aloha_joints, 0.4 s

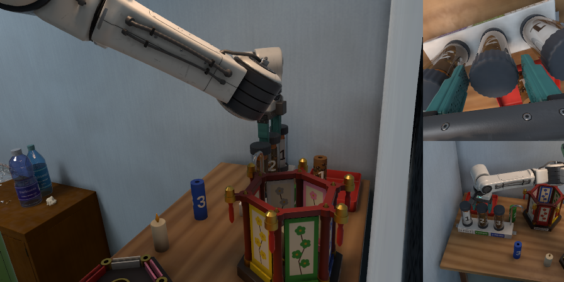R joints -25 56 -81 86 55 -96 125, 593 509 177, 0 0 -100, 31 95 0, 72. Torso joints 593. Base. Camera 701 -395 490, -29 90 -32, 96 28 -9
[-0.440, 0.978, -1.408, 1.501, 0.968, -1.667, 2.176, 0.76, 0.593, 0.000, 0.000, 0.000]

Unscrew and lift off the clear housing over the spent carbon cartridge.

[-0.440, 0.980, -1.406, 1.501, 0.969, -1.668, 2.175, 0.34, 0.593, 0.000, 0.000, 0.000]
